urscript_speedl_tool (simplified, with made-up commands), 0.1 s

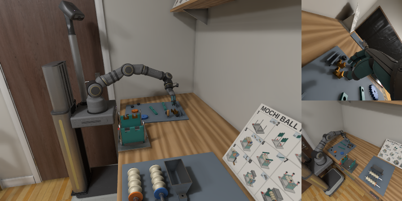R 137 499 1186, 2 98 -22, 10 -22 -97, 25, tips 13 20 105, 20 58 105, 6 58 105. Base. Camera 1391, -2 37 93, 100 5 0

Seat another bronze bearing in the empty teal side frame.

speedl(in_tool([0.004, -0.005, 0.011, 0.00, 0.00, 0.00]), a=5)
rq_move(174)
set_thumb([0.000, 0.000, 0.000])
set_index([0.000, 0.000, 0.000])
set_middle([0.000, 0.000, 0.000])
set_base([0.000, 0.000, 0.00])
